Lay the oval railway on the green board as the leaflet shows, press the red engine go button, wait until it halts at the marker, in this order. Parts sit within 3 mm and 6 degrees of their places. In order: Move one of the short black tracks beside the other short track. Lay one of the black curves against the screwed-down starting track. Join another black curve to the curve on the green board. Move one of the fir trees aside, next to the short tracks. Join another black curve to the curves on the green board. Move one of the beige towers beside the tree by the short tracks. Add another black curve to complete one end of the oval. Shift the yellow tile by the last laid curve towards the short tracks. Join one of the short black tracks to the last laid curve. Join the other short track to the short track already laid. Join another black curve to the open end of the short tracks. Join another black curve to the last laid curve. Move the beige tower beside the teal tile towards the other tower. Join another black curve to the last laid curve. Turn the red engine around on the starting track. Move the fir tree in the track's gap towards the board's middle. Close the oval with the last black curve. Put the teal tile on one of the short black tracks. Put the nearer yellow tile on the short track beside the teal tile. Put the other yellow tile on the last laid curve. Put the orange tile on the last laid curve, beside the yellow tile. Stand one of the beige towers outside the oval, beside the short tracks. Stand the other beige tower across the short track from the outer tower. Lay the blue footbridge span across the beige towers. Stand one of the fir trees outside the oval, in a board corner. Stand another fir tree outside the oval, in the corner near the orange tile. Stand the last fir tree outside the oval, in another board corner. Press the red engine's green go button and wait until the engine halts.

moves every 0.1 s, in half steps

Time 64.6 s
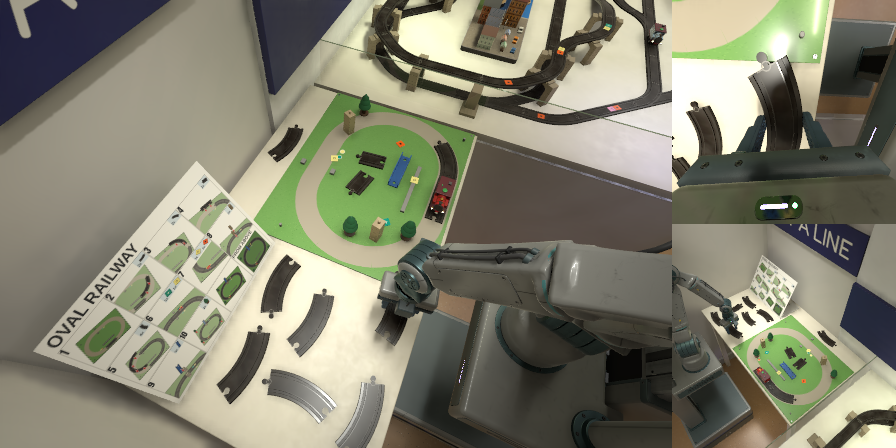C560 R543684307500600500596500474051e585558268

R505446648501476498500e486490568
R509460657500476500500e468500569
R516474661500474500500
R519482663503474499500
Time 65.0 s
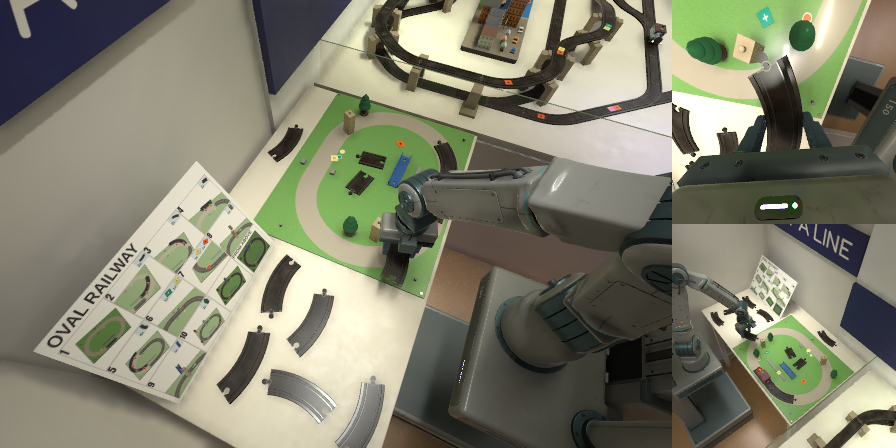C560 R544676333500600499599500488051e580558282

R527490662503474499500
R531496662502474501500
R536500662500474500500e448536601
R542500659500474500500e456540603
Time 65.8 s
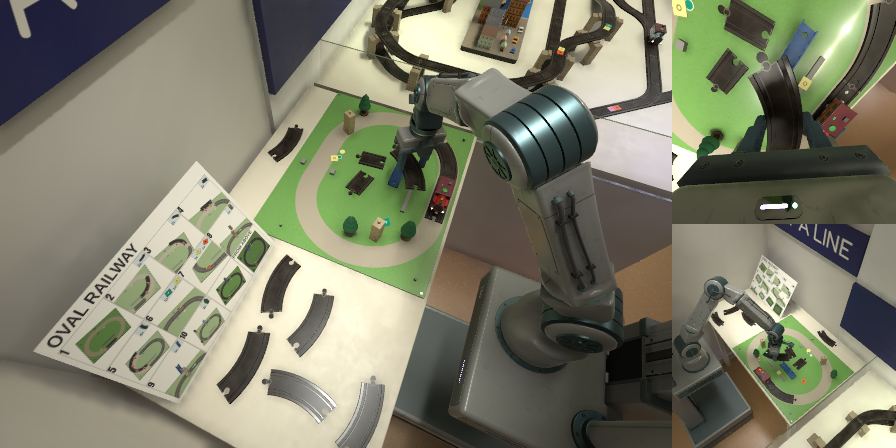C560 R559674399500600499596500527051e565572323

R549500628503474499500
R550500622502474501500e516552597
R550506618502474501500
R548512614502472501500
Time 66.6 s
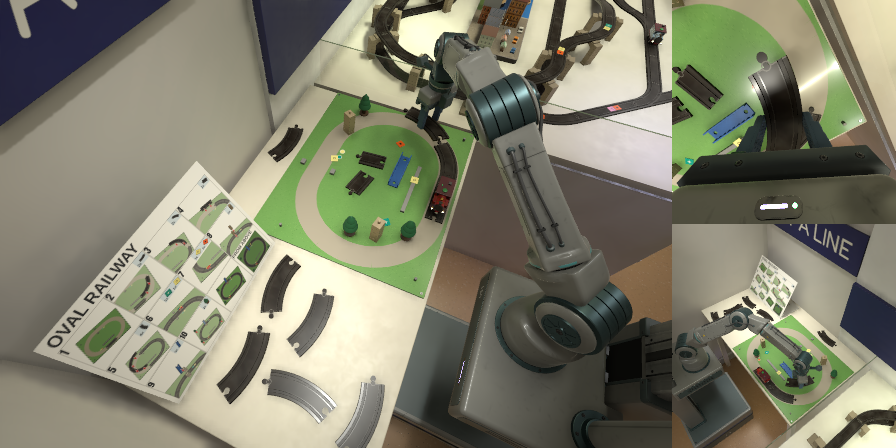C560 R579681446500600499580501560051e576597362

R532566576503480499500
R525574559502484501500
R512570536502490501500
R506558519
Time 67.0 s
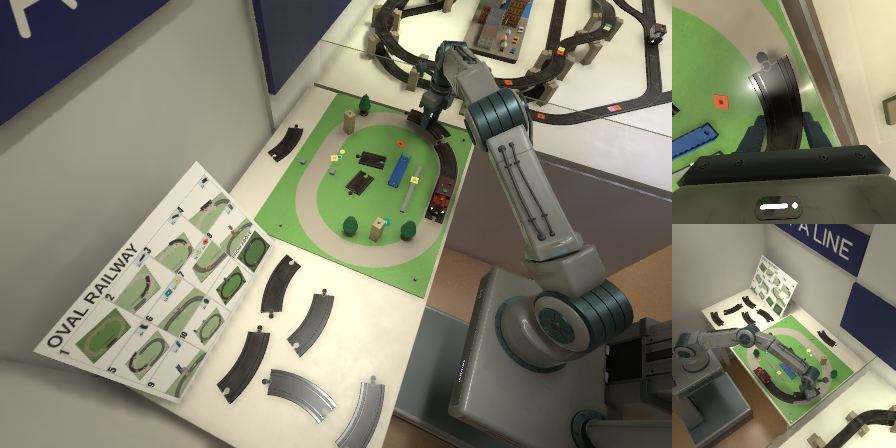C560 R584695458500600499572501569051e583613374

R499534506
R500514500500500500500
hold
hold
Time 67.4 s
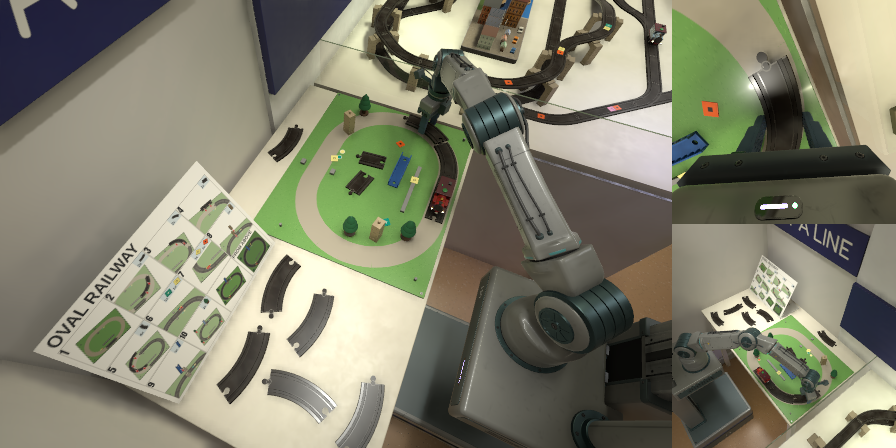C560 R584699459500600499572500570051e583616375

R500500500
R499502502
R501504503
R500508504
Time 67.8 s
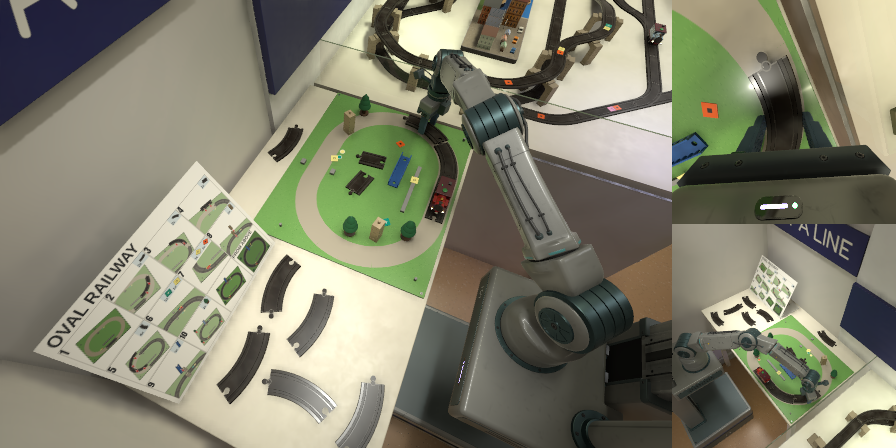C560 R584700460500600499572500570051e583616375

R501508503
R500508500
R498508499
R498508499e494506499
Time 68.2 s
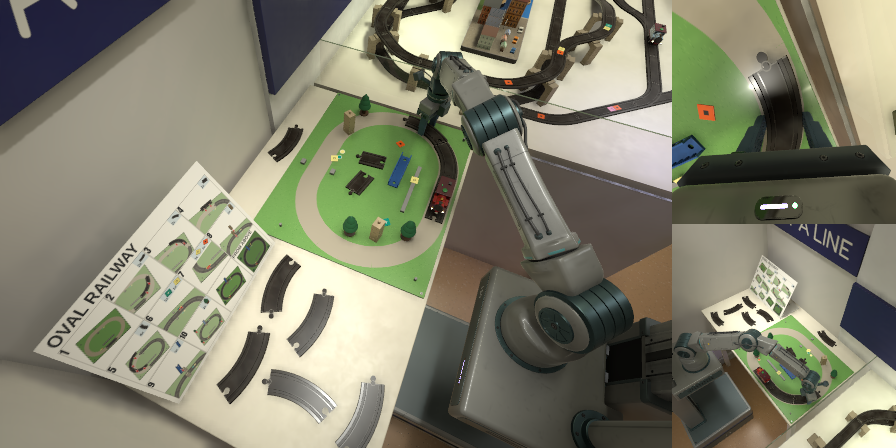C560 R584701460500600499572500569051e584617376

R499508497502500501500e489502499
hold
hold
hold
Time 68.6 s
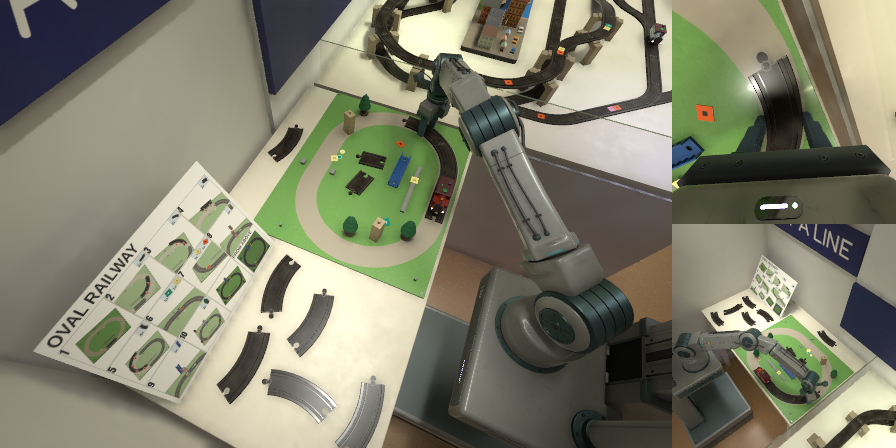C560 R584702459500600500572500569051e582618375

R500500500500500500515
hold
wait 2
R500498500
R500488500e502488501
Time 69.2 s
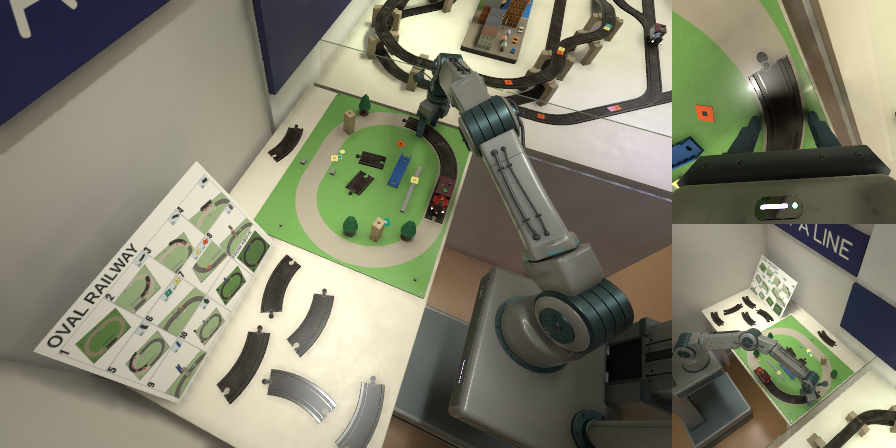C560 R584702459500600500572500570066e582618375

R500474500e502472501
R500458500e502458501
R500450500e501452498
R500446500e501450498
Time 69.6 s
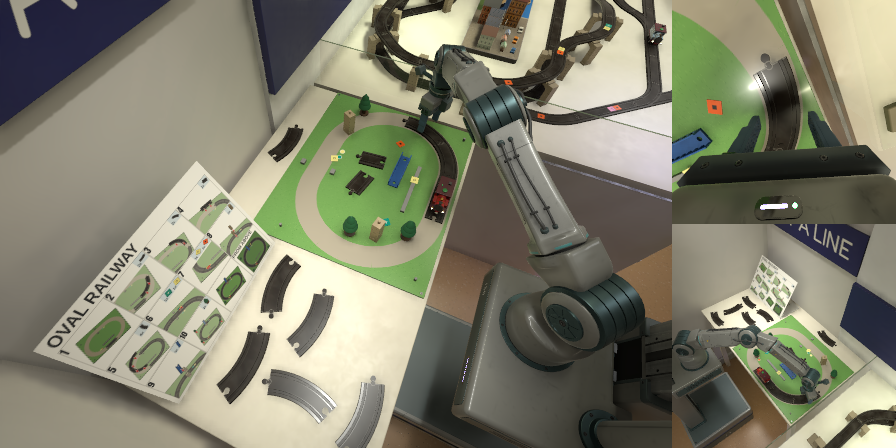C560 R584696459500600500572500569066e583610375

R500446500e501450498
R501452498e500454500
R500456500e500456500
R500456500e500456500
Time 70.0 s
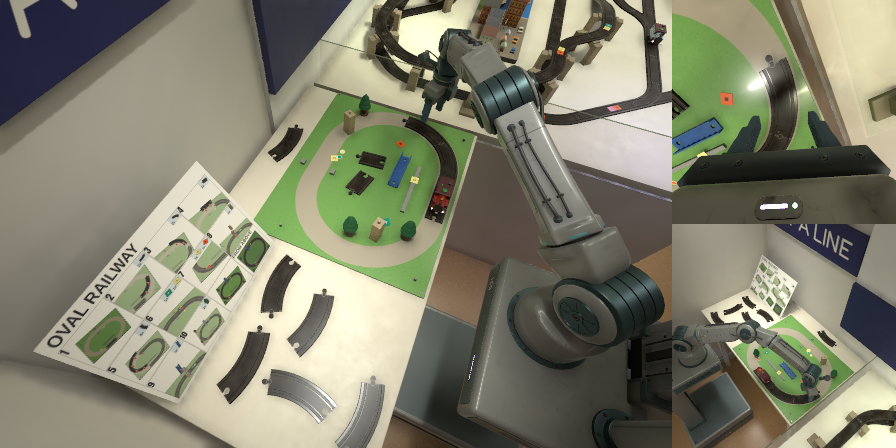C560 R584685459500600500572500569066e583601375

R500456500e500456500
R501456498e500456500
R500458500e500458500
R500456500e500458500
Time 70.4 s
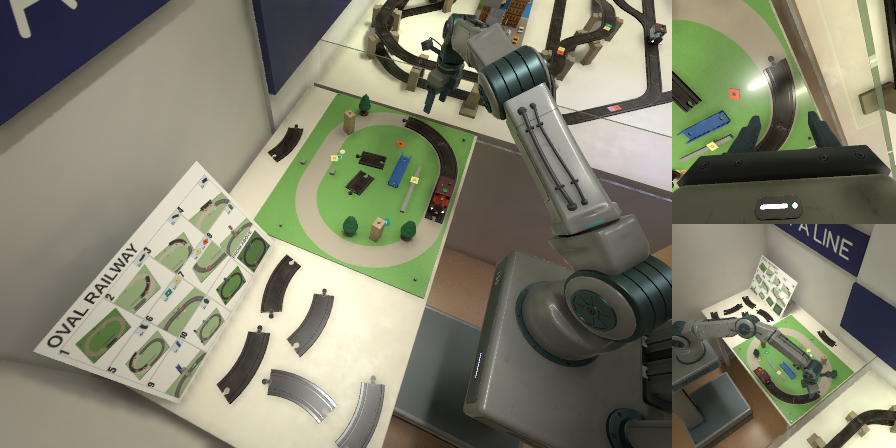C560 R584677459500600500572500569066e583592375

R500460500e500460500
R500468500e499464502
R498484499e499476502
R500496500e499490502
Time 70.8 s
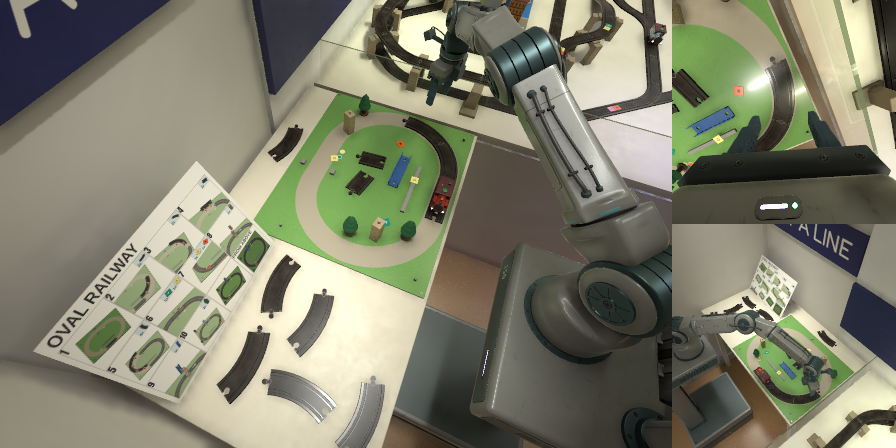C560 R584669460500600500572500570066e583585375

hold
hold
hold
R485490485500498500497
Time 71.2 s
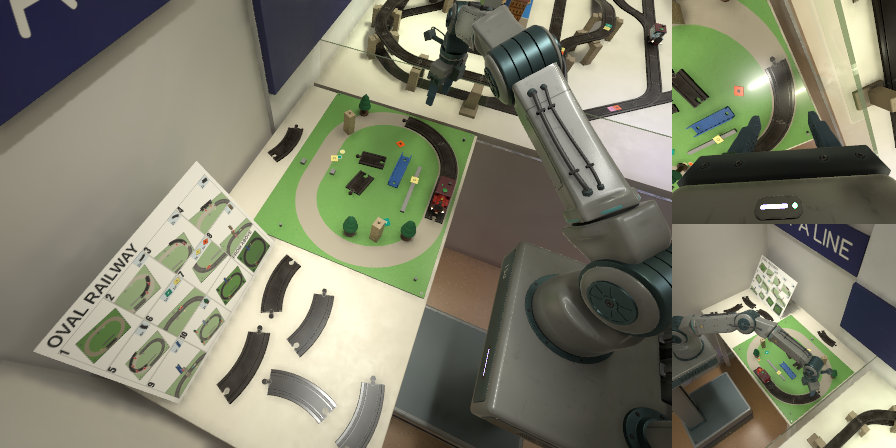C560 R584669459500600500572500570066e583585375

R468484467500494500500
R439484440500490500500
R420492421500488500500
R406498409500486500500
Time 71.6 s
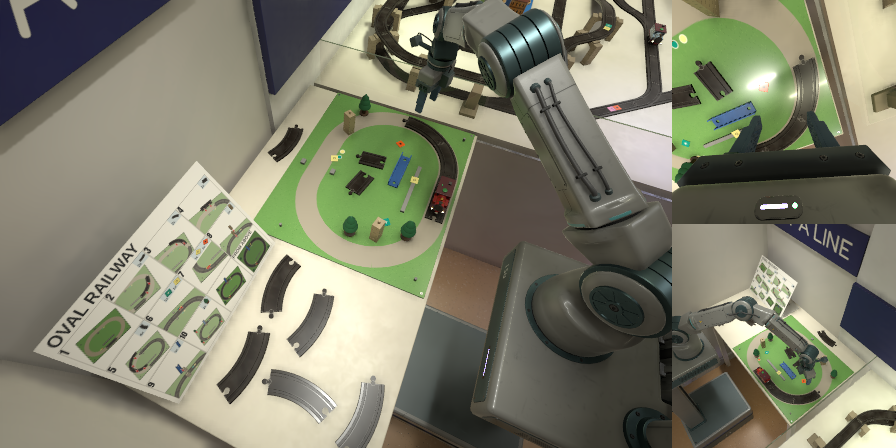C560 R571667447499600500567500574063e574575368

R404498403500486500500e434448428
R404498403500486500500
R404498403498486499500
R404498403498486499500
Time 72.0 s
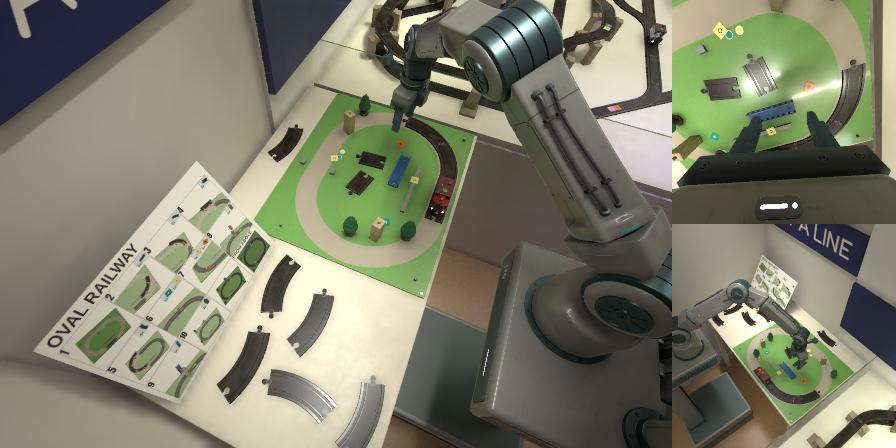C560 R552667427500600500559500581063e562565353

R404498403498486499500
R402498404500486500500
R402500404500486500500e458480430
R404500403500486500500e458484430
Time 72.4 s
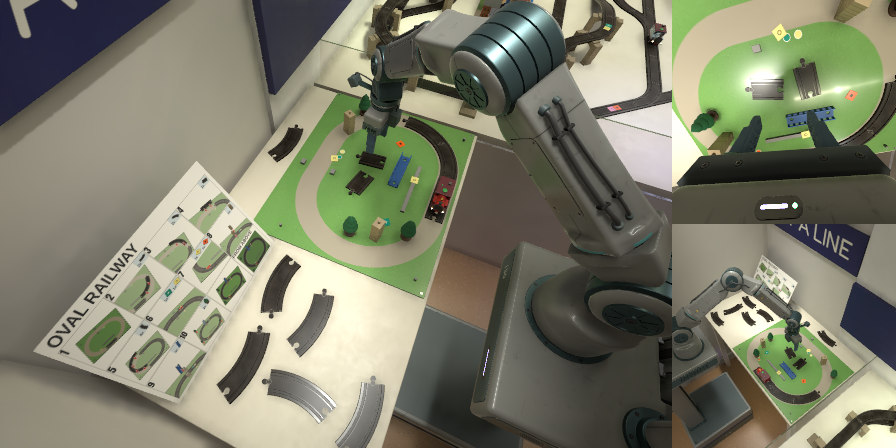C560 R533667408500600500551500586063e554559339

R404500403500486500500e462488432
R404498403500486500500
R404498403500486500500
R404500403498484499500
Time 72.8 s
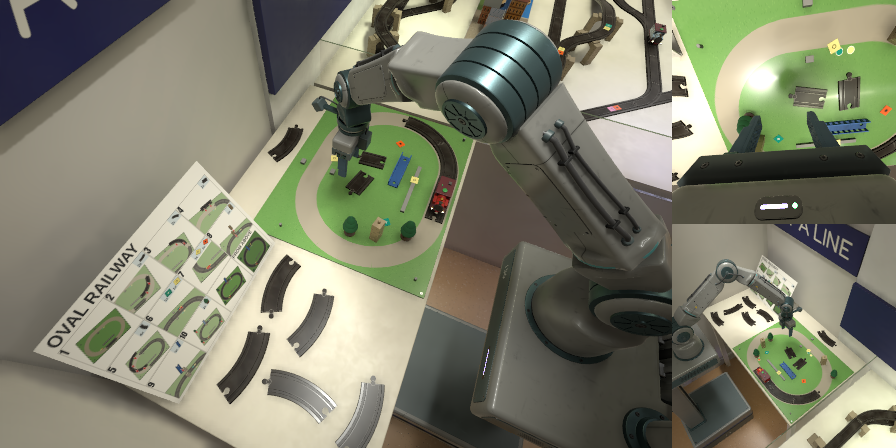C560 R516667391500600501543500590063e547557326

R403502405498484499500
R403506405500486500500e466512441
R404510403500486500500e466516441
R404512403500486500500e467522444
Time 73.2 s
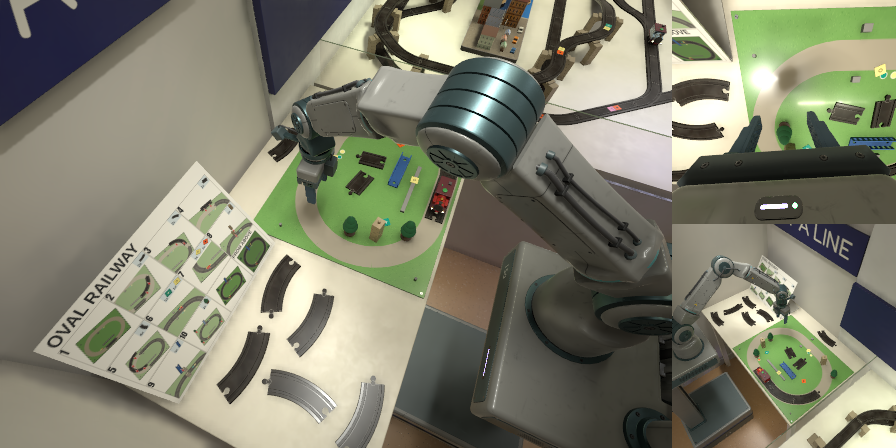C560 R494668369500600500532500595063e541559314

R409516408499486502500e470526450
R419522418499488502500
R430524431500490500500
R450530450500492500500
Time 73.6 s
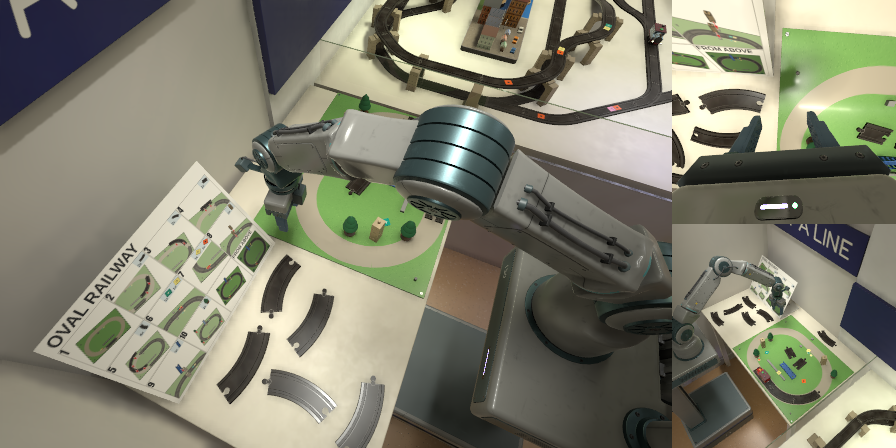C560 R478672353500600501525499597063e535565305

R470532468
R487522486499498502500
hold
hold
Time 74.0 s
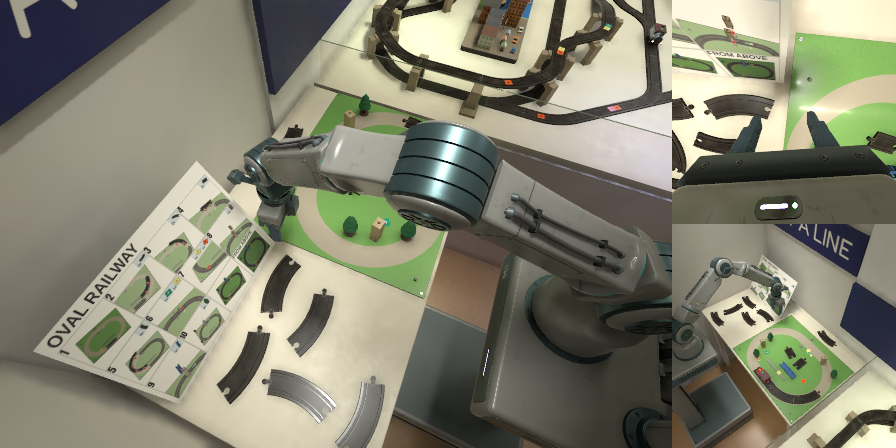C560 R476676350500600500523500597063e533569304

hold
hold
B500500497
B500500489
B500500475
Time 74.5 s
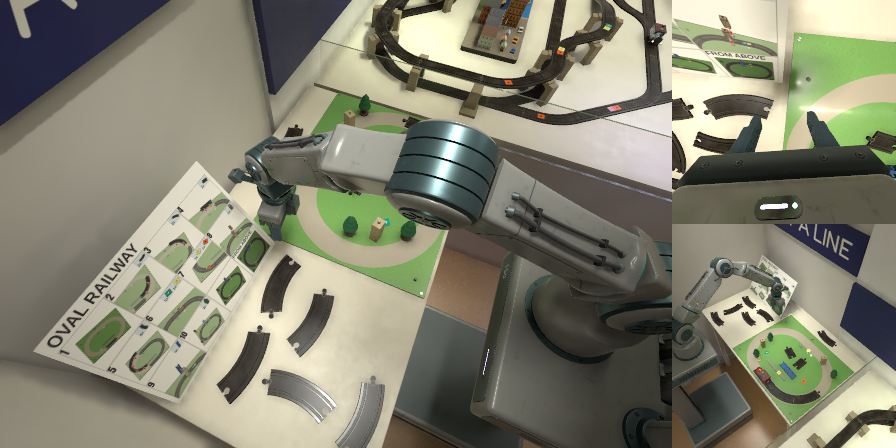C560 R476676351500600500524500597063e533568304

R503500504 B500500461
B500500448
B500500438
B500500430
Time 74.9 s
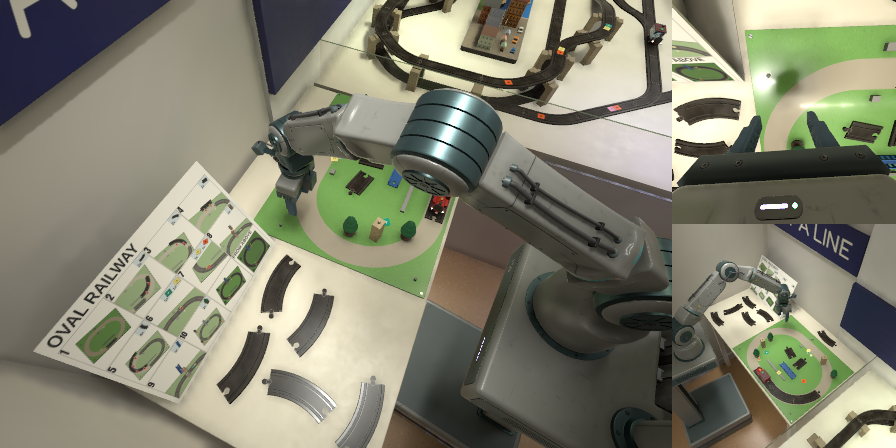C560 R487676371500600500537500593063e536568317

R501500503 B500500424
B500500419
B500500416
B500500416
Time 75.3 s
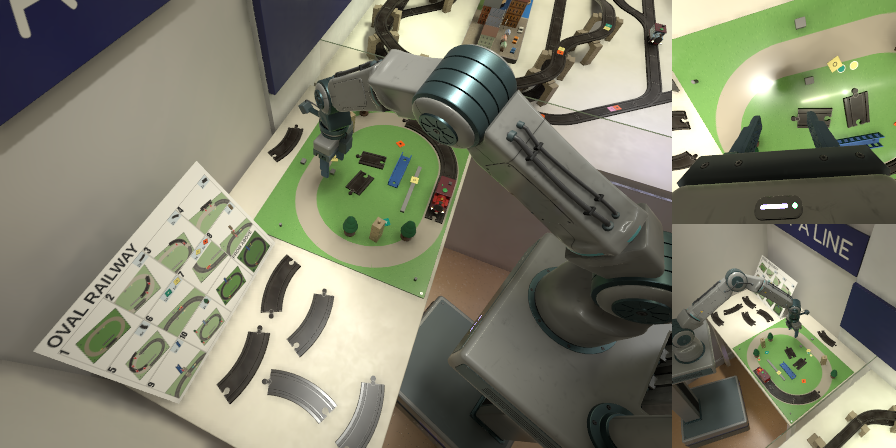C560 R509676401500600500556500583063e546568337

B500500419
B500500423
B500500430
B500500439
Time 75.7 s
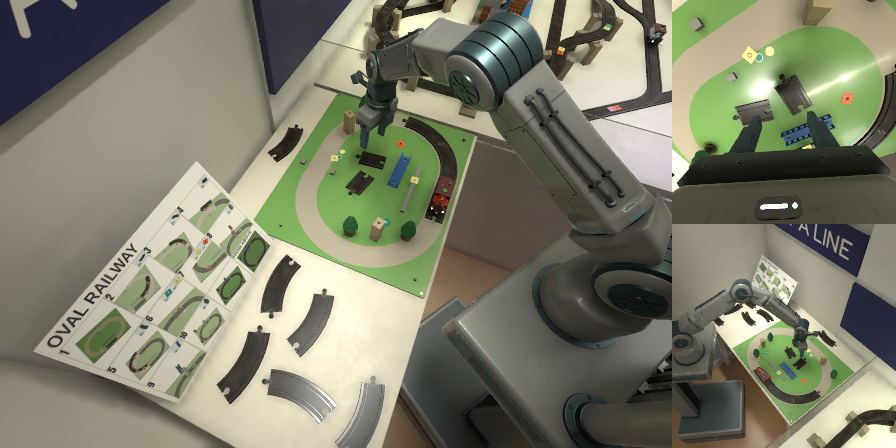C560 R537676424500600500573500569063e559568354

B500500451
R499500497 B500500463
R497500496 B500500476
B501500489
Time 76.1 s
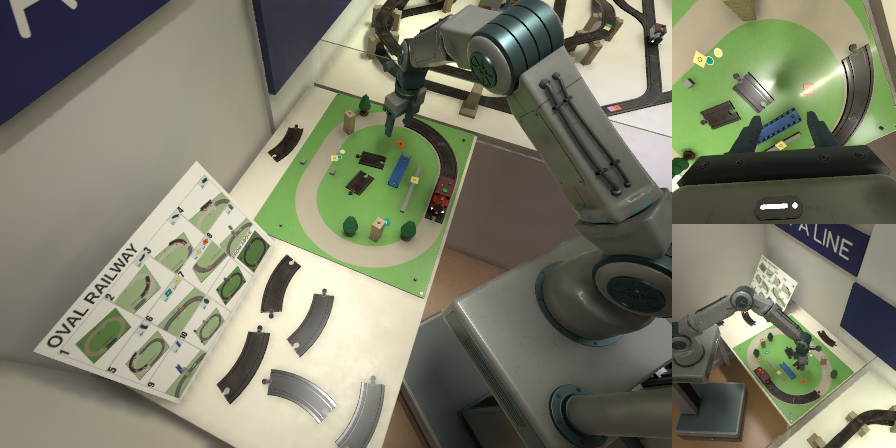C560 R554676433500600500580500560063e568568361

R496498498 B507500498
B520500501
B535500501
B548500500
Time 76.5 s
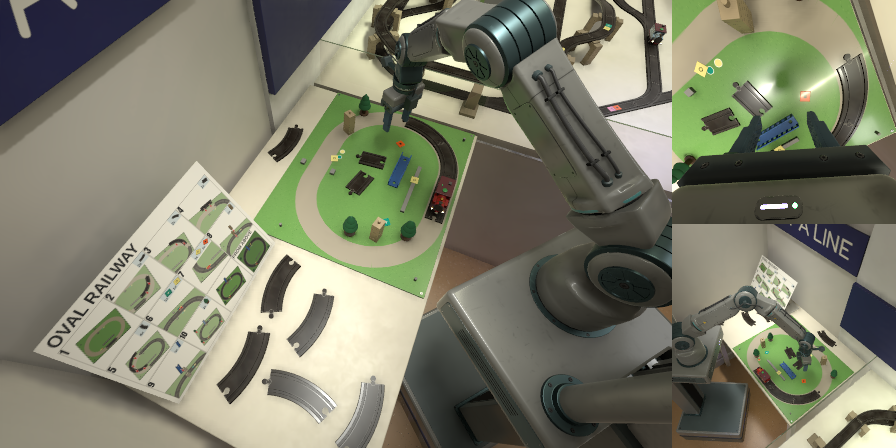C560 R551676439500600501580500560063e565568367

B558500499
B564500499
B564500500
B560500500
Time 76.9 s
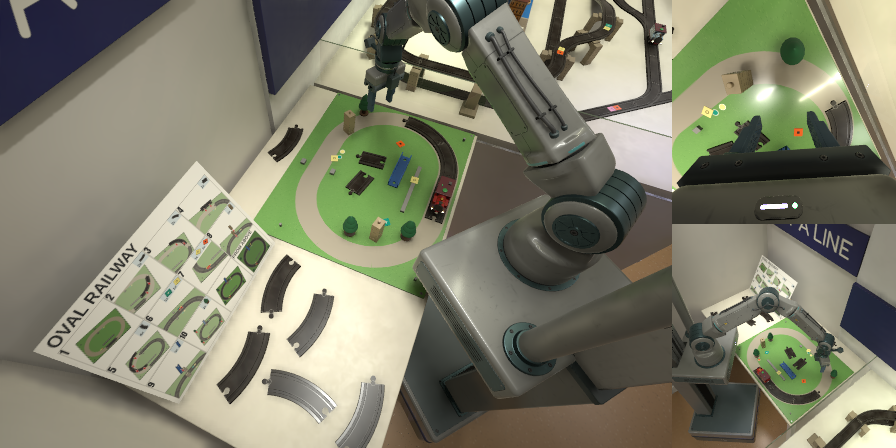C560 R540676462500600500580500560063e554568389

B552500500
B541500500
B527500500
hold
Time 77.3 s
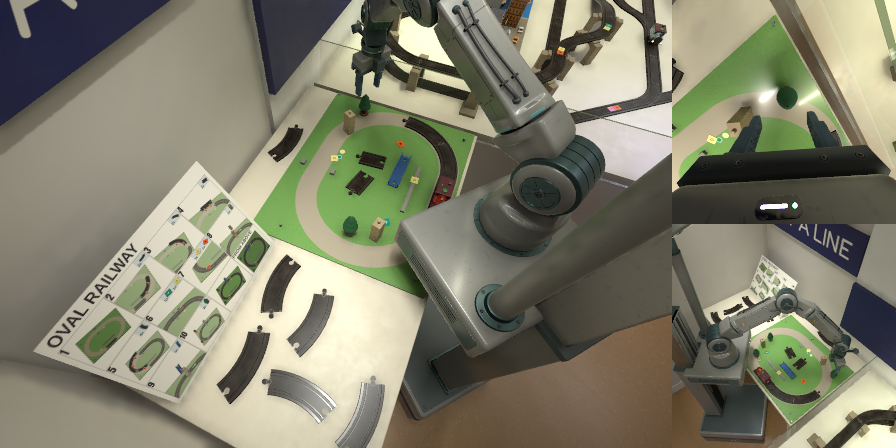C560 R533676478500600500580500560063e547568405

hold
hold
R500500500
hold
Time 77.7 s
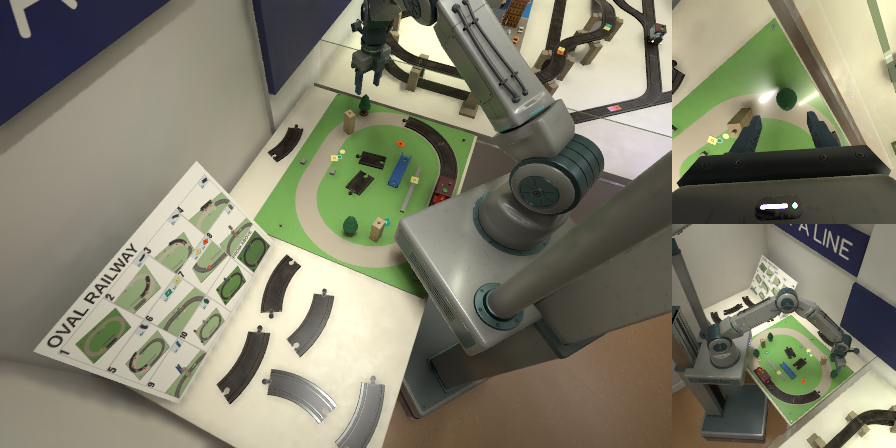C560 R533676478500600500580500560063e546568406

hold
hold
hold
R499502502
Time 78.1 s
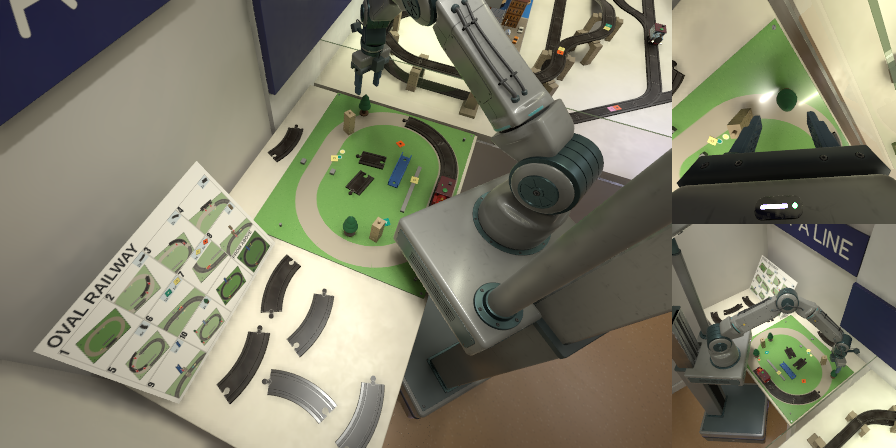C560 R533676478500600500580500560063e546568406

R501512507
R502522513498502499500
R502520513
hold
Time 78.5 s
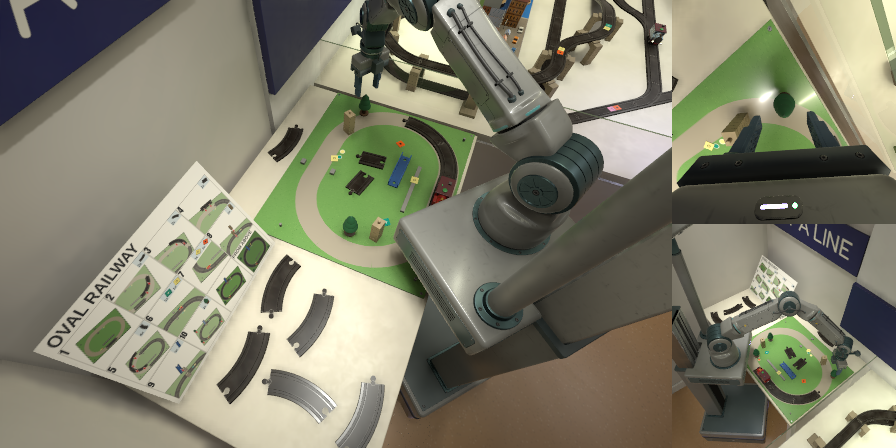C560 R533680480500600499581500559063e546572408

hold
hold
hold
R500512500
R502524501500498500500
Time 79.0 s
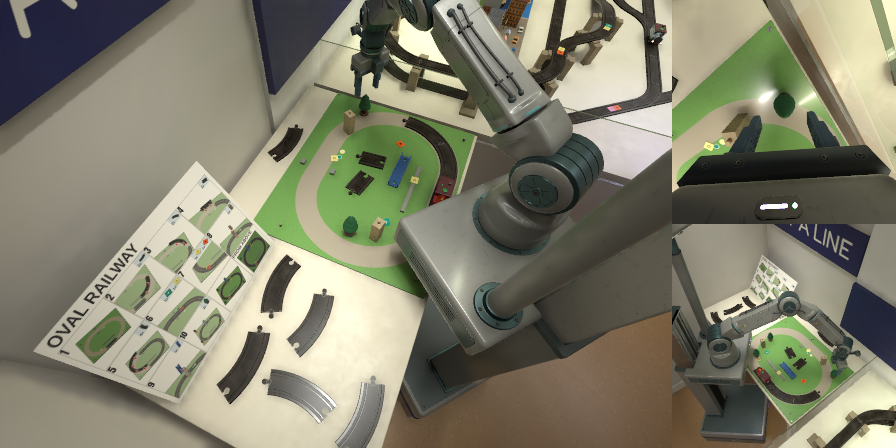C560 R533680480500600499581500559063e546572408

R502546501
R502560501
R501566498
R500560500
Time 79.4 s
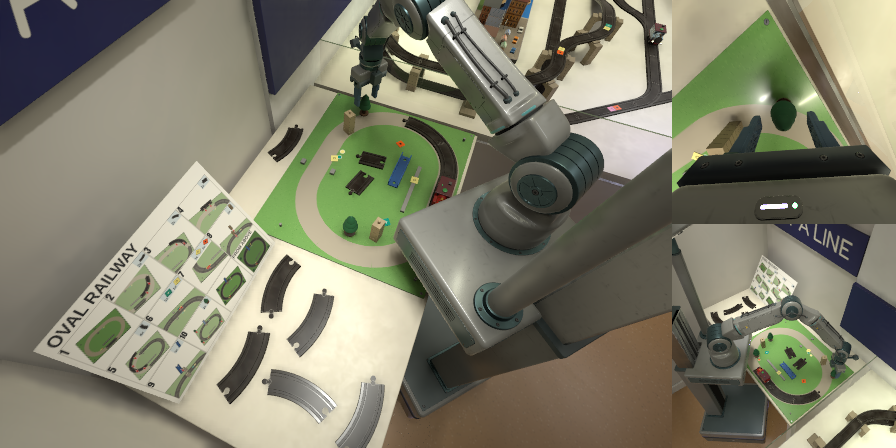C560 R533691480500600499580500560063e546579411

R500542500
R500526500
R500514500
R500508500
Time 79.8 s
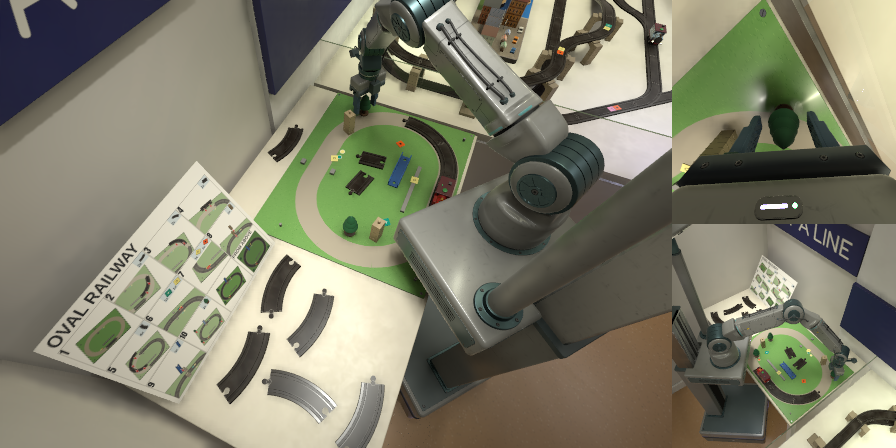C560 R533697480500600499580500560063e545583413

hold
hold
hold
R500500500500500500471
hold
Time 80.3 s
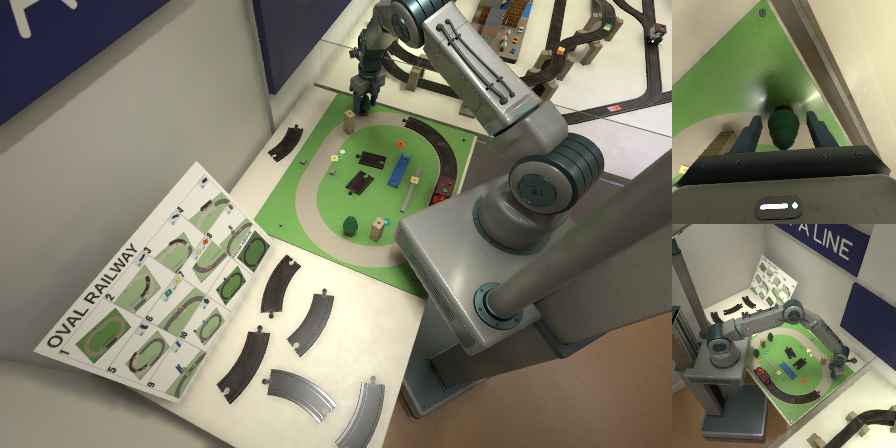C560 R533698480500600499580500560062e545583413

hold
hold
hold
R500500500500500500493
R500500500500500500504
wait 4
R501472498
R501442498
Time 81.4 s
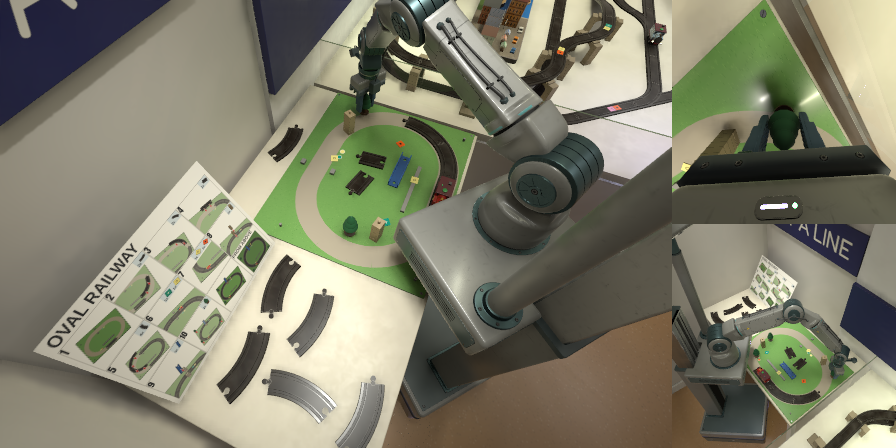C560 R533697480500600499580500560040e546582413

R498408490e499438468
R495396475
R485400444
R480418414
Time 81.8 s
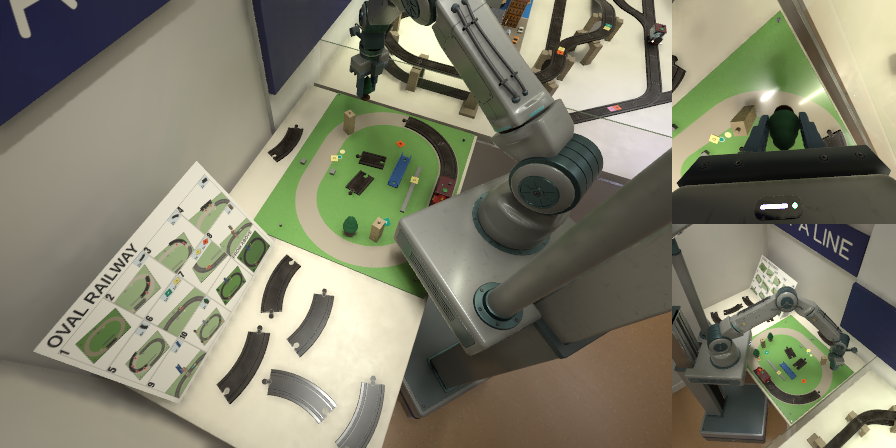C560 R532677475500600500580500560040e546567404

R475444389
R472462378
R471482373
R471492373500500500500e486450415
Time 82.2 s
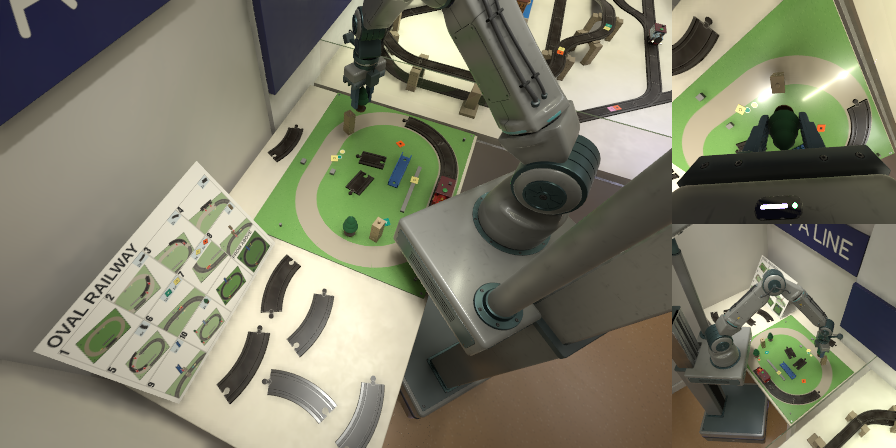C560 R526669451500600500580500560040e544552387

R471500373
R469502372
R471508373
R471514373
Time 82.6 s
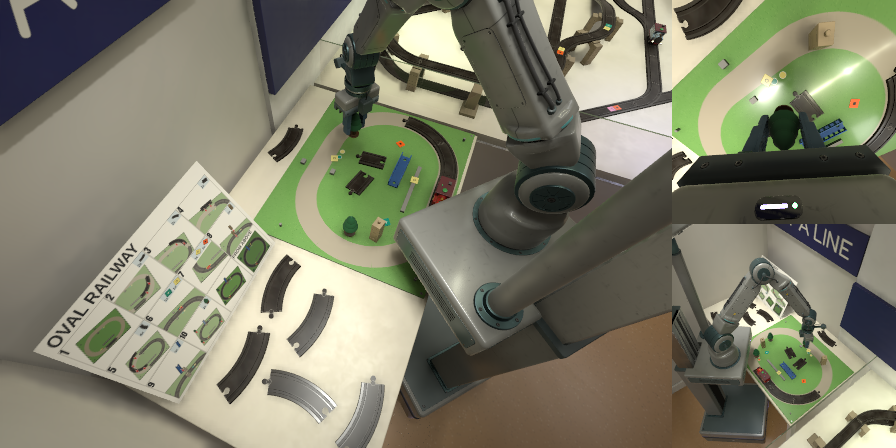C560 R520670423500600500580500560040e543544372

R471526376
R470536377
R473552386
R476562396
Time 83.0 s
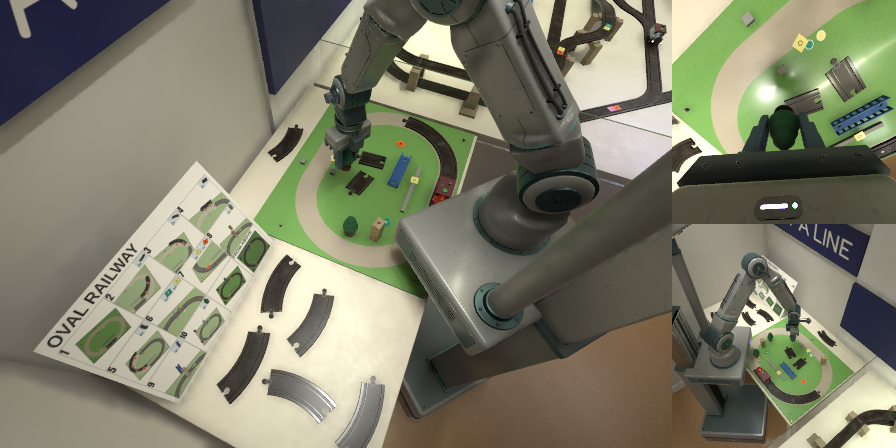C560 R514678399500600500580500560040e539543360

R481572417
R487572441
R493566467
R497552485
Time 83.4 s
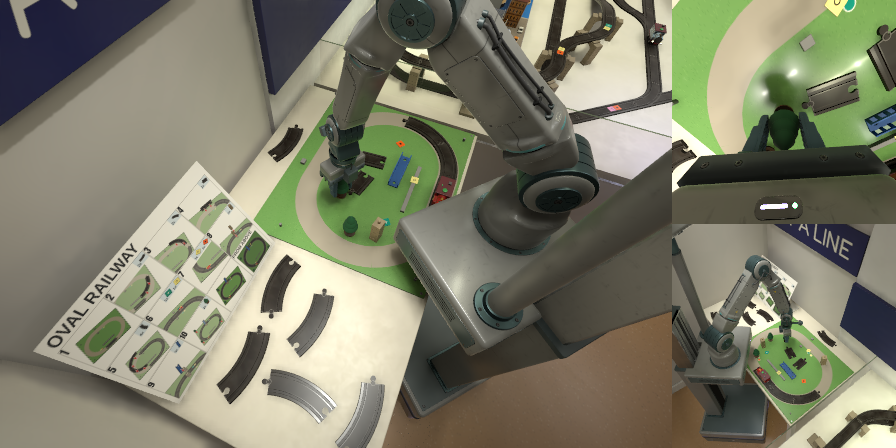C560 R512692388500600500580499560040e532550360

R500530496
hold
hold
hold
hold
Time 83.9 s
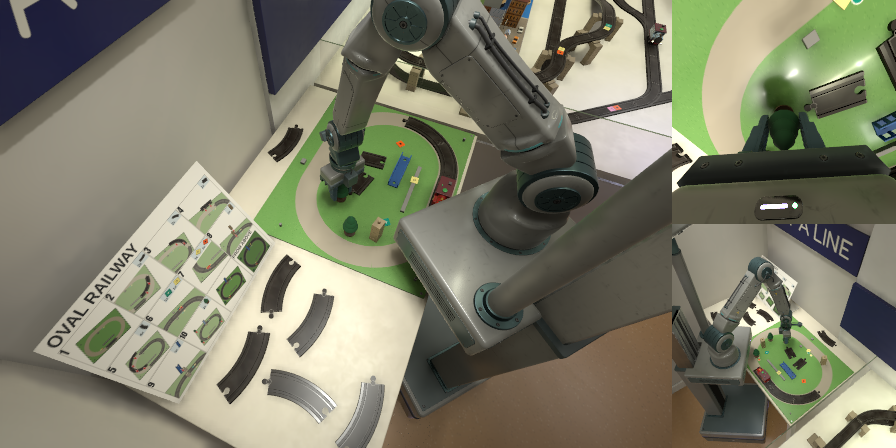C560 R512694387500600500580500560040e530553362

R499510502502500501500
R499520502
R500520500
R500512500
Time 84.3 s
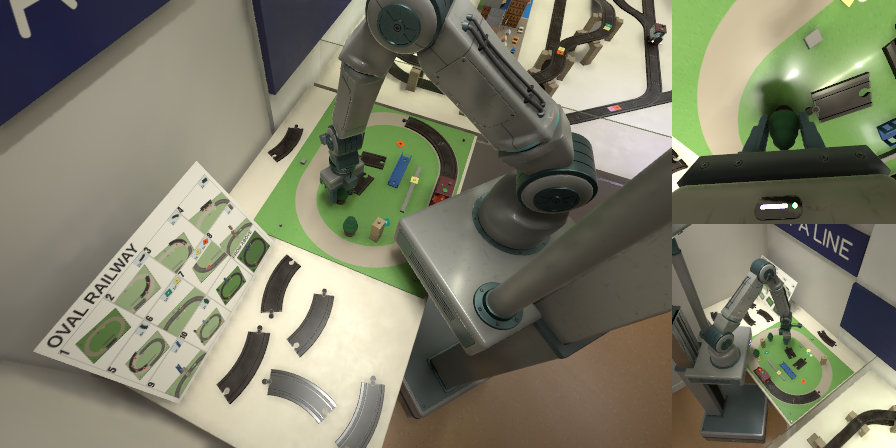C560 R512697388500600501580500560040e529555364

hold
hold
hold
R500500500500500500530
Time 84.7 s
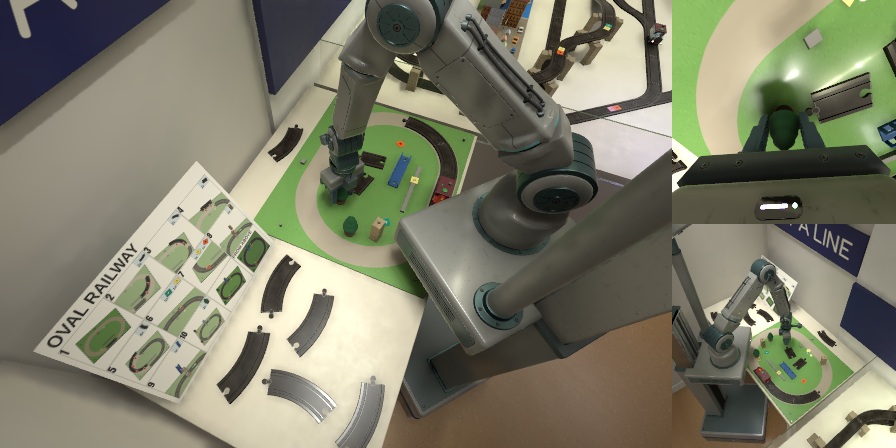C560 R512698388500600501580500560043e529555365

hold
hold
hold
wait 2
R500472500e506482472
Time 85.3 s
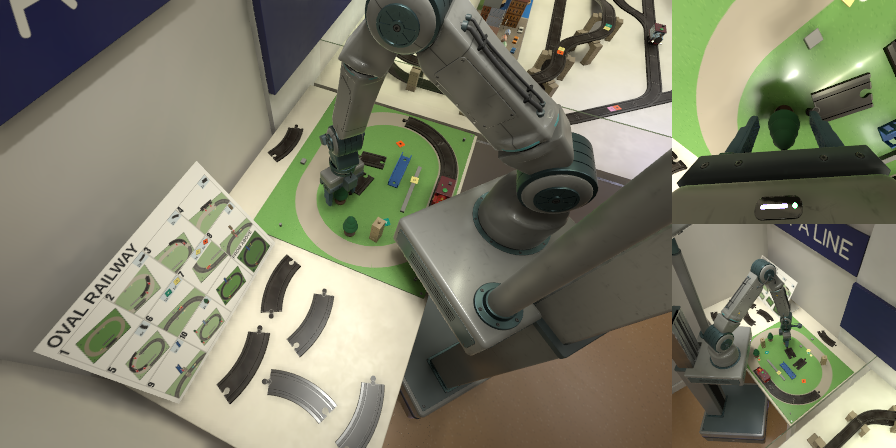C560 R512698388500600501580500560070e529555365

R501442498e519462451
R499408493e538440434
R500394484501498498500e550432427
R492408448501494498500e550440416
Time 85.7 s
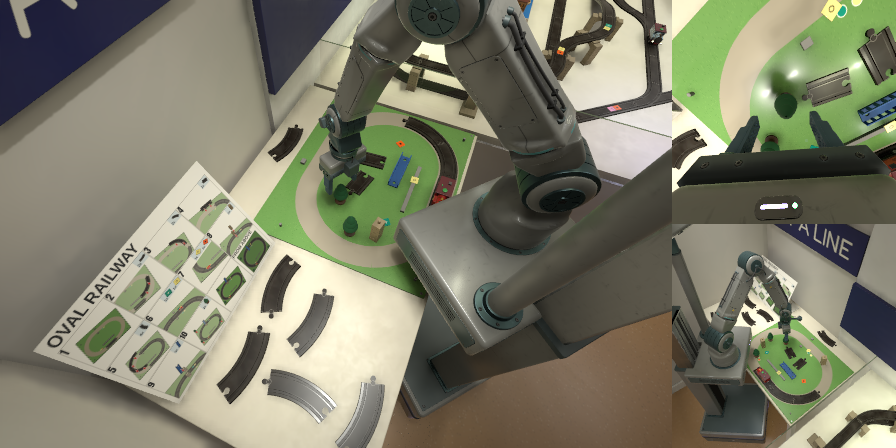C560 R512682386500600501580500560070e536545353

R482436406500490500500e539458410
R478470377498486499500e526476409
R475488369499484497500e516490415
R476500367501484498500e514498419
